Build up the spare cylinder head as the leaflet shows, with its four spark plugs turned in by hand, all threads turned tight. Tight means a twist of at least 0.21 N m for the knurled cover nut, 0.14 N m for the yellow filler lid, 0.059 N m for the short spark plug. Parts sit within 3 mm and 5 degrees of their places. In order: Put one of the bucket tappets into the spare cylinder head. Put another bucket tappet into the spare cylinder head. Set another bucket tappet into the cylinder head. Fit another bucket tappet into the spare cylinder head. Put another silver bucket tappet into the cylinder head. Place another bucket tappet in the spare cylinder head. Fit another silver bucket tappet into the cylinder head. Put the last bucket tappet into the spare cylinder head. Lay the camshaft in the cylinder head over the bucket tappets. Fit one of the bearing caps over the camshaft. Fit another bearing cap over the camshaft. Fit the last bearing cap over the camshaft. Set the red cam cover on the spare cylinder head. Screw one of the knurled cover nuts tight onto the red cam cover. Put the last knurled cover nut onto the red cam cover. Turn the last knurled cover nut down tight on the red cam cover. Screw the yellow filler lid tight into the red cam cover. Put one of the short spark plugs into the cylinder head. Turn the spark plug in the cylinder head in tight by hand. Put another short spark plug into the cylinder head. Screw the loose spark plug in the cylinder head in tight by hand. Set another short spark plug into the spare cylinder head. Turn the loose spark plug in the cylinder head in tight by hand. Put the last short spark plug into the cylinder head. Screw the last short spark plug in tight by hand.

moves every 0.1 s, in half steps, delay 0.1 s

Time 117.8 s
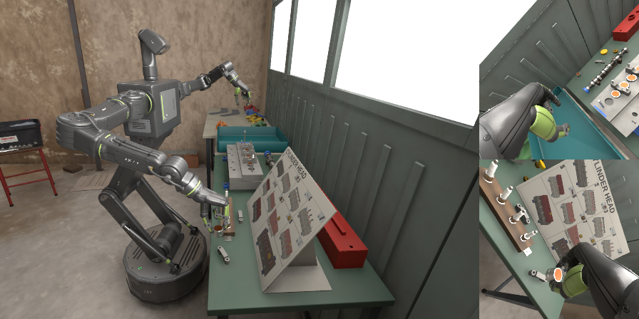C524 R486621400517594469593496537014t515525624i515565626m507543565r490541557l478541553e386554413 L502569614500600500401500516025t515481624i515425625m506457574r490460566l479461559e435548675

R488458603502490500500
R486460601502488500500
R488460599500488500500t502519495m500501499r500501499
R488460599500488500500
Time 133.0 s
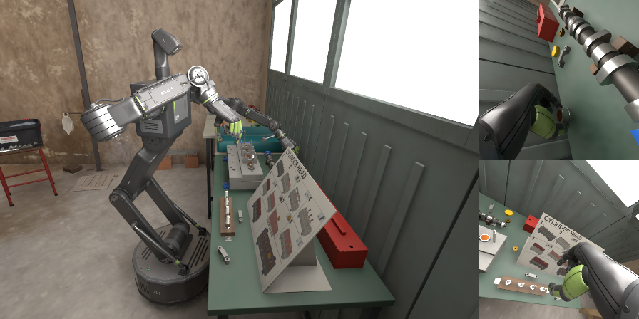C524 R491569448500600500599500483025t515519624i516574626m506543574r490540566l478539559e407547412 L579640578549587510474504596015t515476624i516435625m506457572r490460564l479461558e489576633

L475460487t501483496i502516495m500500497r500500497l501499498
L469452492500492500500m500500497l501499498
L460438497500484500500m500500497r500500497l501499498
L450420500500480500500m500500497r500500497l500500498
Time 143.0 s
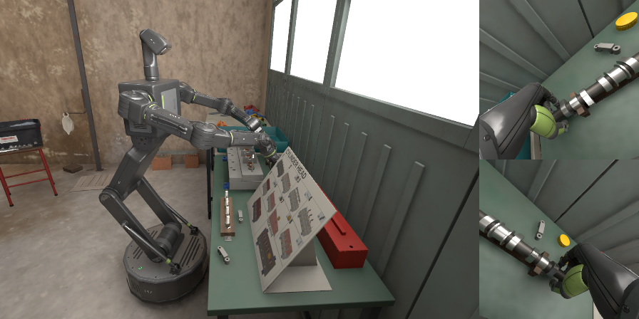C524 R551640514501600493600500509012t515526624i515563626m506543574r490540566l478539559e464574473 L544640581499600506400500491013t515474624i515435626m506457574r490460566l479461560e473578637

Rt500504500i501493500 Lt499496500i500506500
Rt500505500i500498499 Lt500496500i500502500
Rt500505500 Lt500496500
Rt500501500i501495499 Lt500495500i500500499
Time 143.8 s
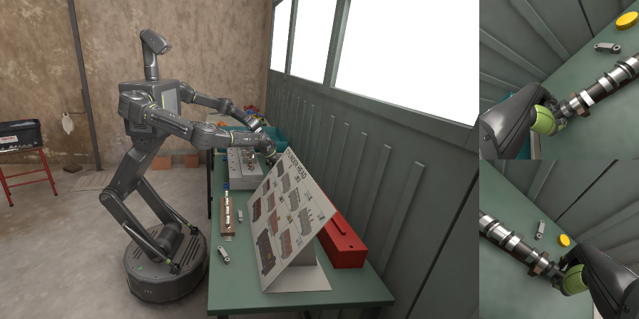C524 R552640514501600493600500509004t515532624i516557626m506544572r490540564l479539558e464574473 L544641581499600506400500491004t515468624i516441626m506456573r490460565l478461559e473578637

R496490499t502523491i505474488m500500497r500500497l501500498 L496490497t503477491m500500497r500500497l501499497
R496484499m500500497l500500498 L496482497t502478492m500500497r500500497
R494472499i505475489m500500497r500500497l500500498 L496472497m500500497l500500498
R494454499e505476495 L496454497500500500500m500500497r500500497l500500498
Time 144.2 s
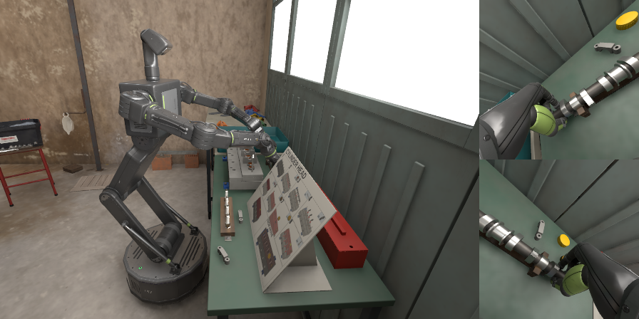C524 R552639514500600492600500509003t515532624i516556626m506544569r490540561l479540555e464574473 L544640581499600506400499491003t515467624i516442625m506456569r490460561l479460555e473577637

R494440499500500502500t502524491m500500497r500501497l500501498e506466497 L496438497500500502500
R490422499e504462488 L492420497m500500497r500499497l500499498
R484414498501500504500e504458484 L484412498500500502500
R474414496m500500497r499501498l500501498 L474410496499500504500m500500497r500499498l500499498
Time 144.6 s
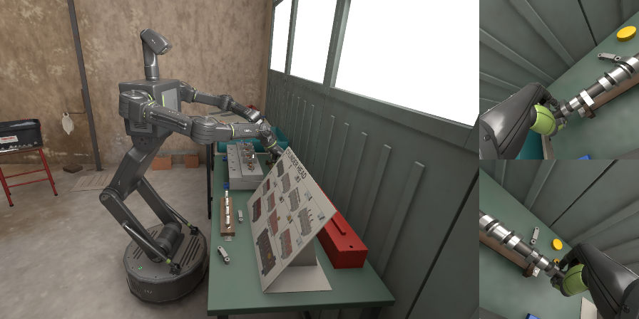C524 R551629514500600492600501509003t515532624i516556626m506544566r490541558l479540553e464568469 L544630581498600506400498491003t515467624i516442625m506456567r490460559l479460553e474573639

R466416495499498504500 L468414496499500504500
R458420494 L458420494
R450428493499500504500 L450428495499500504500m500499498r499499499l500499499e498472512
R438442493m500501499r500502499 L440440494e496474514
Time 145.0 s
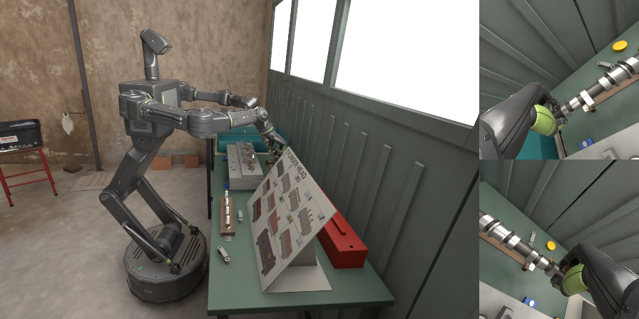C524 R543610513497600493600504509003t515532624i516556626m506544563r490542556l478541551e463559462 L536611581496600506400496491003t515467624i516442625m507456564r490459557l478459551e473566642

R428454492499500504500 L430452492499500504500e494480515
R421470491 L421470491r500498499e492490515
R417486490 L419484491501500504500e492498515
R419502491500500502500 L421500491e492504513
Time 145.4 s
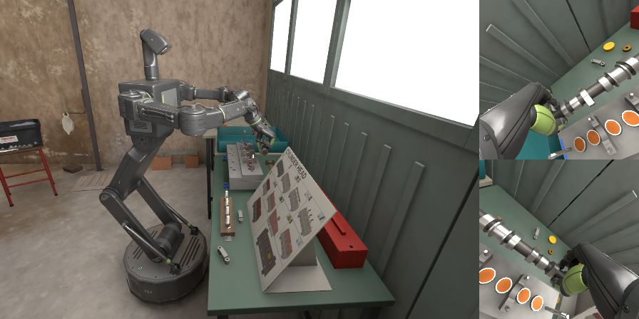C524 R528603512495600492599505509004t515532624i516556626m506545563r490543556l478541551e459555453 L520603579493600505401494491003t515467624i516442625m507455563r490457556l478458551e472562646

R428516492 L428514492e493510509
R454526494 L454526496e493518507
R480532497 L480532499500500500500e496516501
R494522499 L494520499e498510502
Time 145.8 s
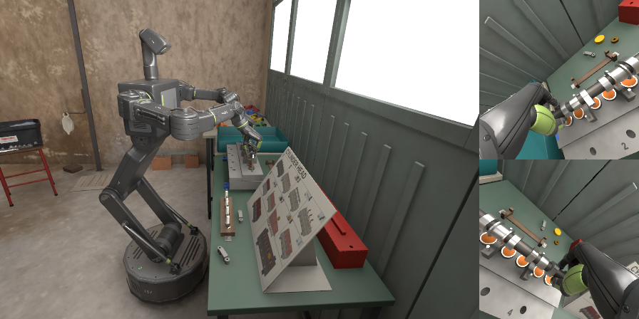C524 R515608510495600492599506509004t516532624i516556626m506545563r490543556l478541551e454556445 L508608578492600506401493491003t515467624i516443625m507455563r490457555l478458551e470564648

Le500504498
hold
hold
hold
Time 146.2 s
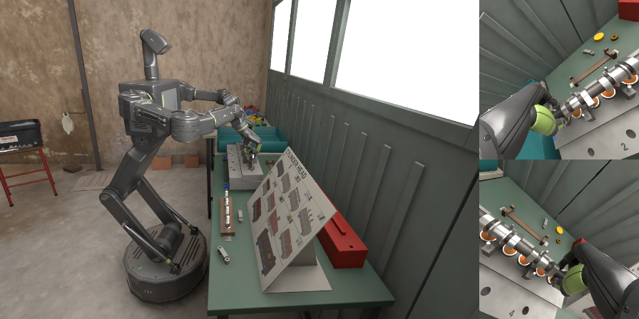C524 R515610510494600492599507509004t516532624i516556626m506545563r490543556l478541551e454558445 L508610578492600506401493491003t515467624i516443625m507455563r490457555l478458551e469566648

hold
hold
hold
R496494499
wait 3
R498496500 L498496500
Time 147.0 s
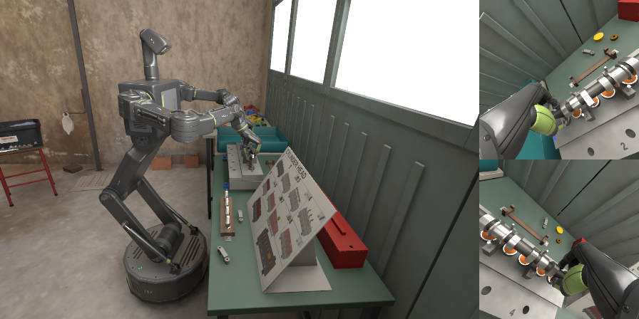C524 R515610510494600492599507509004t516532624i516556626m506545563r490543556l478541551e453558445 L508610578492600506401493491003t515467624i516443625m507455563r490457555l478458551e469566648

R500500500 L500500500
R502504500 L500502502
R502504500 L500502502
R498502500 L498502500
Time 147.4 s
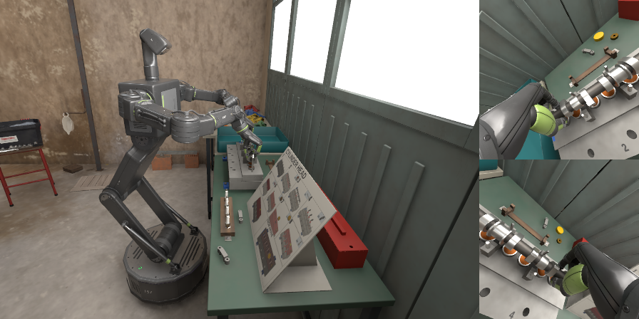C524 R516612511494600492599507509004t516532624i516556626m506545563r490543556l478541551e454559446 L508612578492600506401493491003t515467624i516443625m507455563r490457555l478458551e469566648

R496502499 L498502500
R496504499 L496502499
R498504498 L496502499
R498504498 L498502500
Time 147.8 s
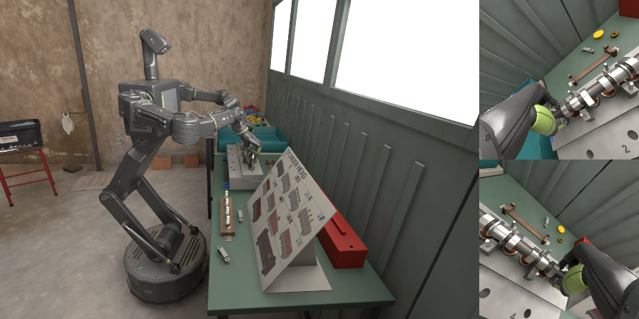C524 R516614511494600492599507509004t516532624i516556626m506545563r490543556l478541551e454560446 L508614579492600506401493491003t515467624i516443625m507455563r490457555l478458551e469567649

R496504499 L498502500
R496504499 L496504499
R496504499 L496504499
R498504500 L498504500
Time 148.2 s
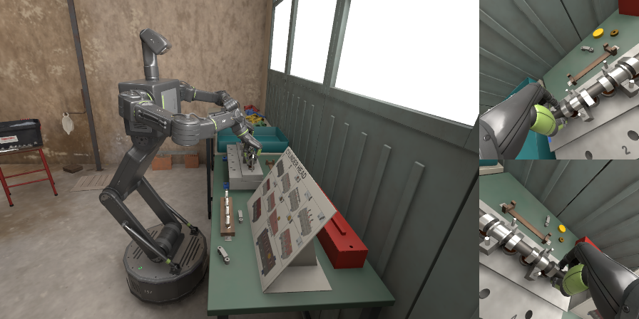C524 R516616511494600492599507509004t516532624i516556626m506545563r490543556l478541551e454561446 L508616579492600506401493491003t515467624i516443625m507455563r490457555l478458551e468568649

R498502498 L498502500
R496502497
Lt502477491i504522491
hold
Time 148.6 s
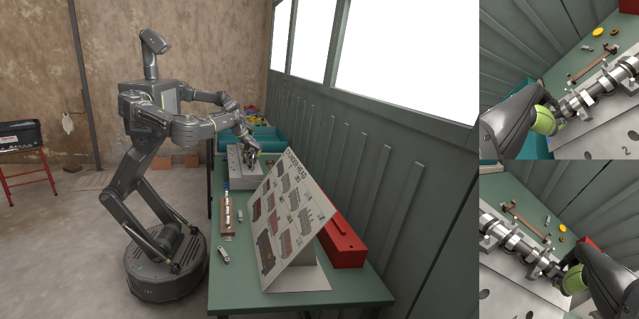C524 R516617511494600492599506509002t516533624i516554625m506545563r490543556l478541551e454562446 L508617579492600506401493491003t515467624i516444625m507455562r490457555l478458551e468569649

hold
R498494500i504478490 L498492500
hold
hold
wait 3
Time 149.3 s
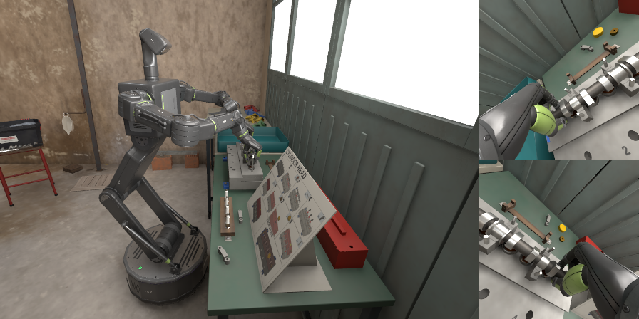C524 R516617511494600492599507509001t516533624i517554625m506545563r490543556l478541551e454562446 L508617579492600506401493491002t516467624i517444626m507455562r490457555l478458551e468569649

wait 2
R496498499t501519493i502483492 L496498499t502481493i503518492
Rt500507498i501493498 L496500499t501493498i501507498
R496500499t500499500i501501500 L498500498t500501500i500499500
Rt500497500i500503500 L498500498t500503500i499497500
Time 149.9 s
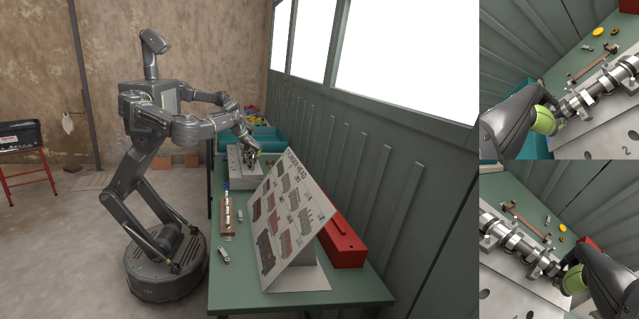C524 R516617511494600492599506509002t515533624i516555626m506545563r490543556l478541551e454562446 L508618579493600505401493491003t516467624i517444626m507455562r490457555l478458551e468569649

Rt500495500i500504500 Lt500505500i499495500
Rt500484500i499519499m500500502r500499502l501498502 Lt500511500i499485499m500500502r500501502l500501501
Rt500474500i499531499m500499507r500498506l500498505 Li498487500m500501507r500502506l501502505
Rt500466501i499537500m500499505r500498504l500499504 Lt500504500i499492500m500501505r500502505l500502504
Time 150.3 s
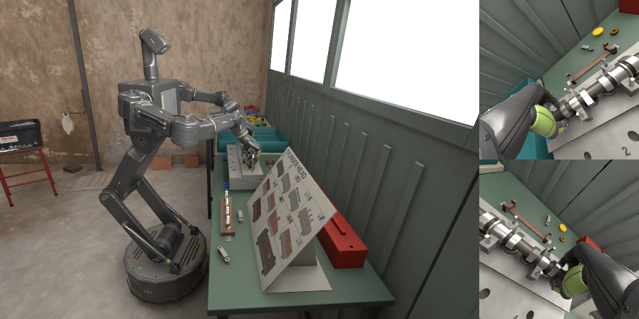C524 R516618511494600492599506509017t515523624i516566625m506545563r490543557l479540552e454562446 L509618579493600506401493491015t516475624i516434625m507455563r490457556l478458551e468569649

Rt500478501i499526500m500498508r500499507l500499503 Lm500500506r500502507l501502506
Rt500488500m500500506r500499505l500501503 Lt500498500m500500506
Rt500498499m500500505r500499505 Lr500501505l501501504
Rr500500502l500501503 Lm500501503r500500502
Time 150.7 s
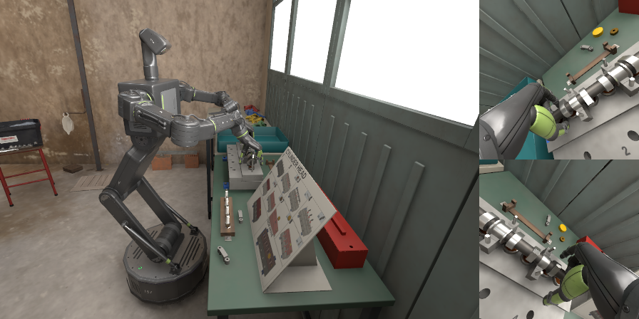C524 R516618511494600492599507509059t515496625i515598625m506543573r490540564l478540557e454562446 L508618579492600506401493491019t516477624i515430625m507456572r490460564l479461558e468569649

R498494498m500500501r500500501 L498494500m500500502
R499468496500496500500 L498472502500502500500
R497438494500492500500l501499501 L495444505
R494418485500482498500 L494420513498504498500r500500501
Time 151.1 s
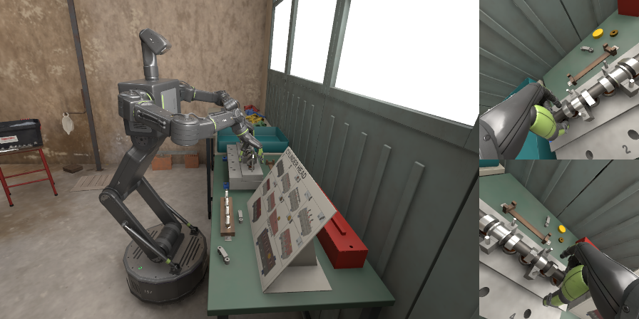C524 R516613510494599492599507511060t515495624i515598625m506544574r490540566l478540559e453561446 L508614579492600506401493492019t516477624i515430625m507456574r490460566l479461559e468568649

R491414475498470498500 L493410523498508498500
R491420466498464498500 L492404529498510498500
R489436460498462498500e465470461 L492406531498510498500e480454529
R487454446500462498500 L493406533498510498500
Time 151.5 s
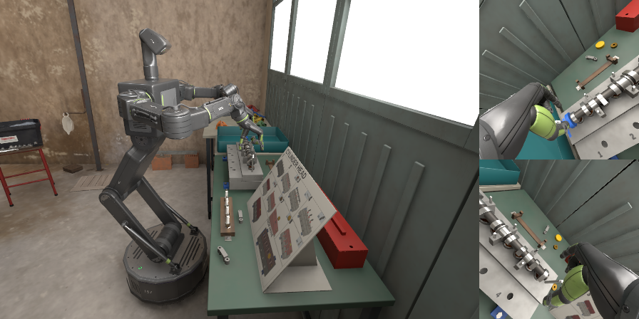C524 R515598505497599490595505529060t515495624i515598625m506544574r490540566l479539559e449553439 L508597583494600505400494497019t516477624i515430625m507456574r490460566l479461559e466561654

R487468434501464496500 L493408535497512495500
R485484423501464496500 L489426551497512495500
R481496417498462498500 L486444569496512497500
R481504417498462498500 L484460585496512497500
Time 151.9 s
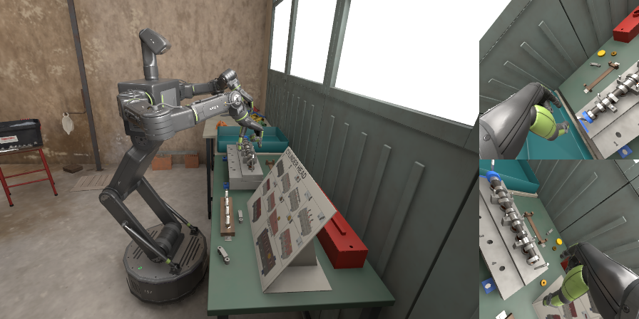C524 R512591489504599490582503557060t515495624i515598625m506544574r490540566l479539559e438552429 L506578594498600502400497507019t516477624i515430625m507456574r490460566l479461559e458553662

R483506423501462496500 L484468589498510498500
R484516425501462496500 L485470579498510498500
R488526430501464496500 L490472559498508498500
R487536434501464496500 L495482534
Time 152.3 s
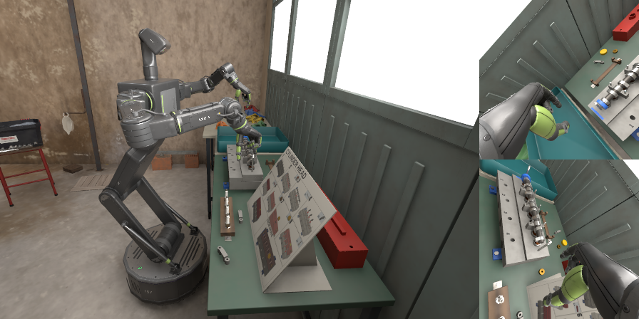C524 R509593472509599492563501578060t515495624i515598625m506544574r490540566l479539559e426555422 L503571611500600500401500515019t516477624i515430625m507456574r490460566l479461559e441551673

R489546438500462498500e483518494 L498492512
R490554444500462498500e488514496 L498498500500500500500
R489562450501462496500e498524502
R488568456501462496500e501528504
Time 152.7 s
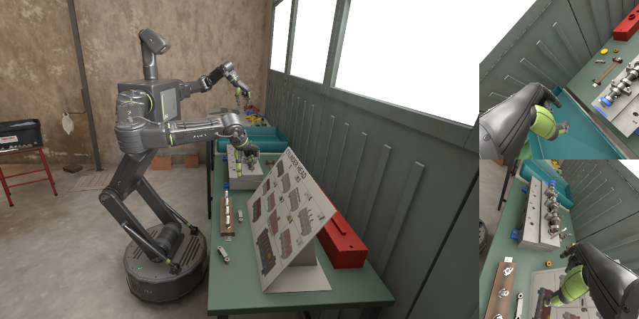C524 R507605459513599495539499592060t515495624i515598625m506544574r490540566l479539559e422559420 L503569614500600500401500516019t516477624i515430625m507456574r490460566l479461559e436551675

R490572458501462496500
R492574456501462496500 L498498500
R492574458503462496500
R492578458503464496500
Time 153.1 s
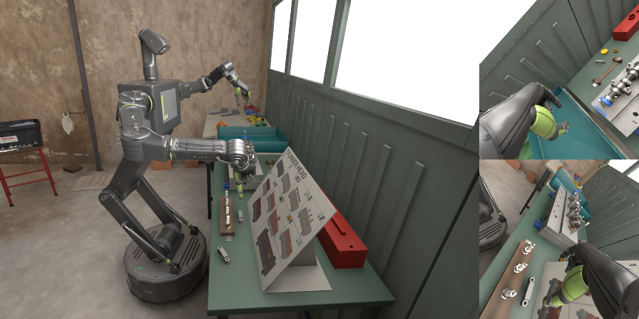C524 R505619451516599500515498599060t515495624i515598625m506544574r490540566l479539559e424566422 L503569614500600500401500516019t516477624i515430625m507456574r490460566l479461559e436551675

R493578463503468496500
R493570475500478498500
R495554489498490500500
R497530495498496500500
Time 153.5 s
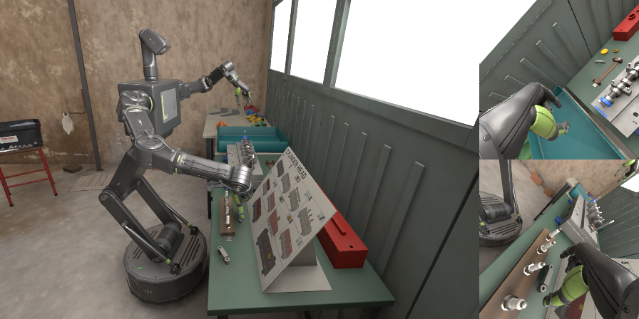C524 R504636444517598506492496600060t515495624i515598625m506544574r490540566l479539559e430573427 L503569614500600500401500516019t516477624i515430625m507456574r490460566l479461559e437551675

hold
hold
hold
hold
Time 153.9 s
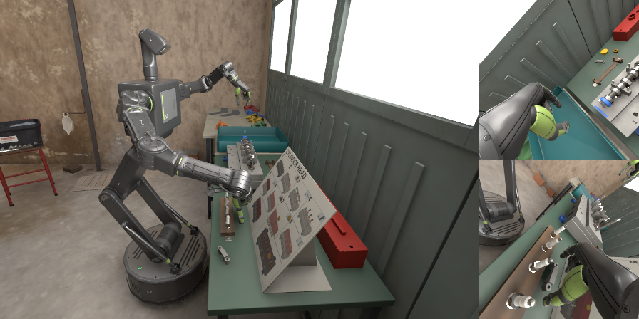C524 R504640443517598505491496599060t515495624i515598625m506544574r490540566l479539559e431575429 L503569614500600500401500516019t516477624i515430625m507456574r490460566l479461559e437551675

hold
R500498500
R502498502 L498500502
hold
L498498502
hold
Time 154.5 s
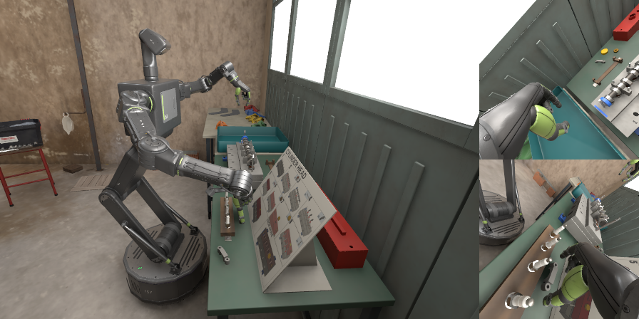C524 R504640443517598505491496599060t515495624i515598625m506544574r490540566l479539559e432575429 L503569614500600500401500516019t516477624i515430625m507456574r490460566l479461559e436551675

hold
R494502497t500505500i500495500
R491508495
R493514495t500505500i500495500
R494518497t500505500i500495500
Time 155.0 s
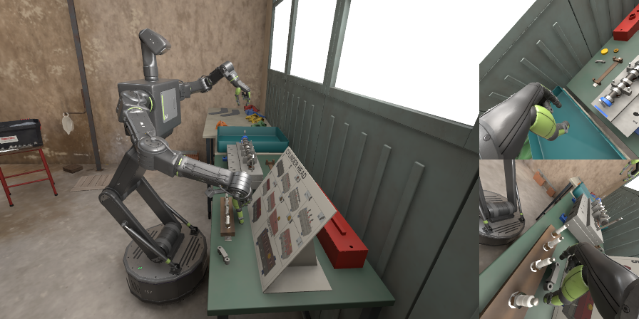C524 R504641443517598505491496600055t515499624i515594625m506544574r490540566l479539559e431576429 L503569614500600500401500516019t516477624i515430625m507456574r490460566l479461559e436551675

R498512500t500505500i500495500
Rt500505500i500495500
Rt500505500i500495500
Rt500505500i500495500
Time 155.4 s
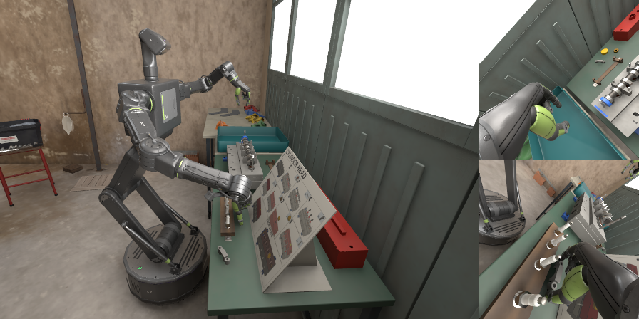C524 R503644442517598505491496600045t515505624i515588625m506544574r490540566l479539559e432577430 L503569614500600500401500516019t516477624i515430625m507456574r490460566l479461559e436551675

Rt500501500i500499500
Rt500504500i500496500
Rt500509500i501492500m500500497r500500497l500500497
Ri501491500
R498494502t500510500i501491500m500500497r500500497l501500497
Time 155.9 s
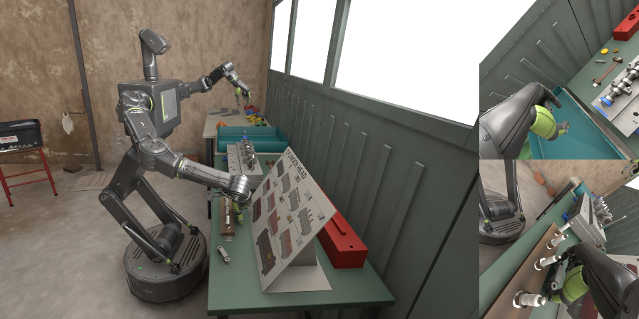C524 R503644442517598505491496600042t515507624i515585625m506544573r490540564l479539558e432577430 L503569614500600500401500516019t516477624i515430625m507456574r490460566l479461559e436551675

R498488502t500509500i500491500m500500497r500500497l501501498
R498466502m500500497r500500497l501501498e495480491
R497444506500504500500m500500497l500500498e486470482
R499426520500518500500m500500497r500500497l500500498e472464472
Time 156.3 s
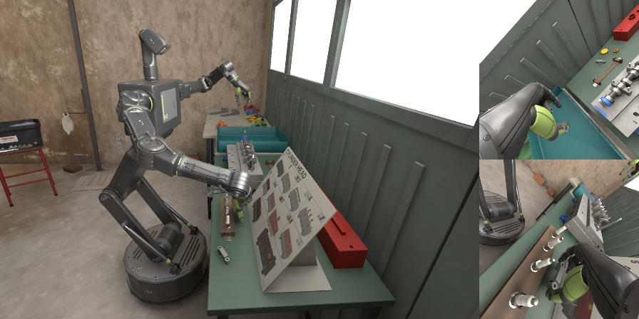C524 R503639443517598505491497600041t515508624i515584626m506544569r490540561l479540555e431575429 L503569614500600500401500516019t516477624i515430625m507456574r490460566l479461559e436551675

R501418536500530500500e460470470
R502416545500534500500m500500497r500501497l500501498e461472474
R504422547502536500500e469472479
R503424547502538500500t501509500m500500497l500501498e474468482
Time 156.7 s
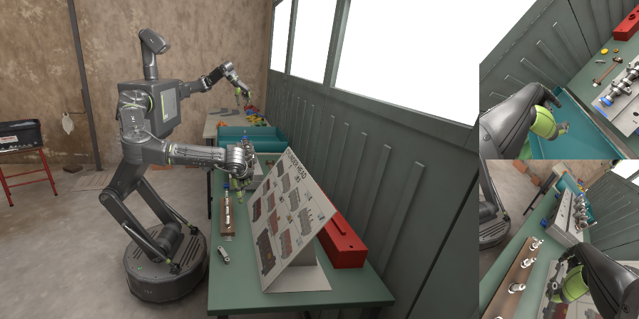C524 R504622450517598501513497599041t515508624i515584626m506544566r490540558l479541553e423568422 L503569614500600500401500516019t516477624i515430625m507456574r490460566l479461559e436551675

R504426545500538500500
R503426547500538500500m500501498r499501499l500501499
R503426547500538500500
R503430549502538500500t500509499i501492499
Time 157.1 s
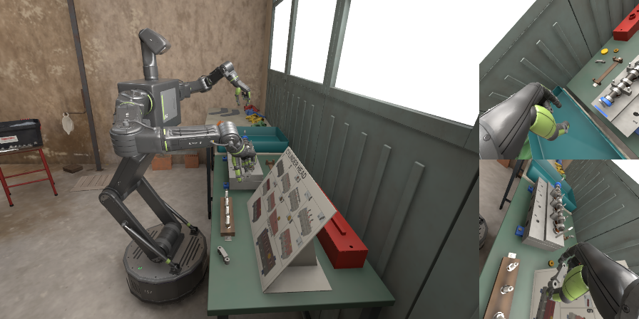C524 R506606460517598496540497592033t516513625i515579626m506544563r490541557l478542551e419561419 L503569614500600500401500516019t516477624i515430625m507456574r490460566l479461559e436551675

R503434551500538500500t499508499i500492499r500502499
R504448555500536500500t499502500i499496500m500499512r500499510l501497508
R503472539502522500500t499502501i499497501
R500492514502508500500t500502501i500497501
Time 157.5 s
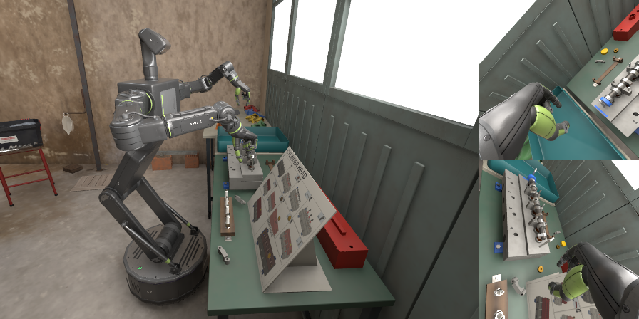C524 R507593472516598492562496578022t515520624i515571625m506543568r490541561l479540555e420556419 L503569614500600500401500516019t516477624i515430625m507456574r490460566l479461559e436551675

Rt500504500i500495500l500500503
Rt500506500i500494500
Rt500506500i500494500
R498498500t500505500i500494500
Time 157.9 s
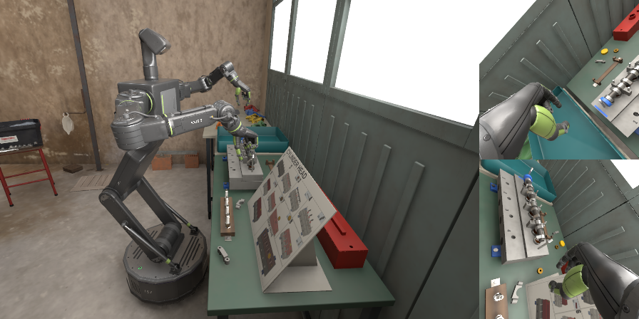C524 R507593472516598492564496577016t515524625i515567626m506544574r490541566l479539560e421556420 L503569614500600500401500516019t516477624i515430625m507456574r490460566l479461559e436551675

Rt500505500i501494500
Rt500505500i501494500
Rt500505500i501494500
Rt500505500i500494500
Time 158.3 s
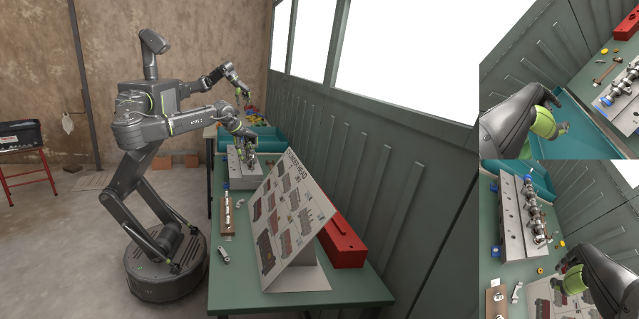C524 R507593472516598492564496577006t515530625i516560626m506544574r490541566l479539560e421556420 L503569614500600500401500516019t516477624i515430625m507456574r490460566l479461559e436551675

Rt500506500i501494500
Rt500506500i501494500
Rt500506499i501495499
R496494499t500492500i499508500
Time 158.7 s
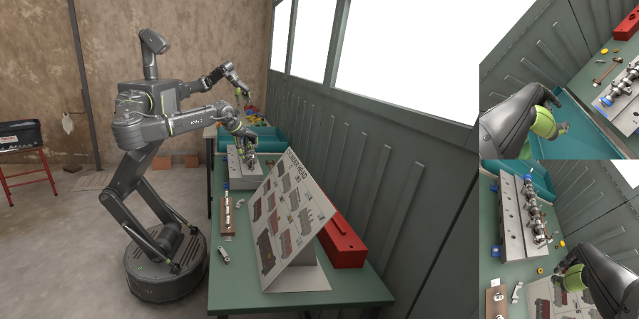C524 R507593472516598492564496577000t515537625i517553626m506544574r490541566l479539560e421556420 L503569614500600500401500516019t516477624i515430625m507456574r490460566l479461559e436551675

R495488495498496500500t500479500i498527501
R493502491498490500500t500468500i498534500
R494546487498486500500t500471500i499531499
R492584487498482500500i500519498
